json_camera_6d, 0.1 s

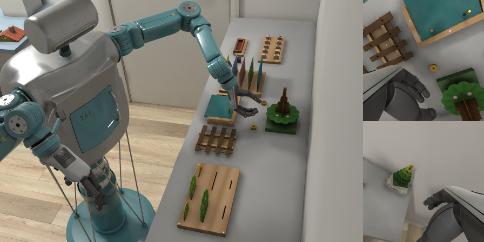R -233 170 965, 8 75 66, 80 34 -49, 96, tips 15 -12 123, 21 106 124, 4 106 125. L 288 -59 1549, 95 27 15, 31 -86 -40, 22, tips 15 -28 124, 21 -65 125, 4 -65 125. Base. Camera 1133, -8 -75 -66
{"right": {"position": [-0.233, 0.170, 0.965], "rotation": [0.591, -0.570, 0.571, 0.803, 0.341, -0.490], "gripper": 0.096, "thumb": [0.015, -0.012, 0.123], "index": [0.021, 0.106, 0.124], "middle": [0.004, 0.106, 0.125]}, "left": {"position": [0.288, -0.059, 1.549], "rotation": [-0.020, -0.428, 0.903, 0.308, -0.862, -0.402], "gripper": 0.022, "thumb": [0.015, -0.028, 0.124], "index": [0.021, -0.065, 0.125], "middle": [0.004, -0.065, 0.125]}, "base": [0.000, 0.000, 0.000]}

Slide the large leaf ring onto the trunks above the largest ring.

{"right": {"position": [-0.232, 0.170, 0.965], "rotation": [0.590, -0.570, 0.571, 0.803, 0.341, -0.490], "gripper": 0.096, "thumb": [0.015, -0.012, 0.123], "index": [0.021, 0.106, 0.124], "middle": [0.004, 0.106, 0.125]}, "left": {"position": [0.261, -0.031, 1.513], "rotation": [-0.224, -0.197, 0.954, 0.281, -0.951, -0.130], "gripper": 0.022, "thumb": [0.015, -0.028, 0.124], "index": [0.021, -0.065, 0.125], "middle": [0.004, -0.066, 0.125]}, "base": [0.000, 0.000, 0.000]}
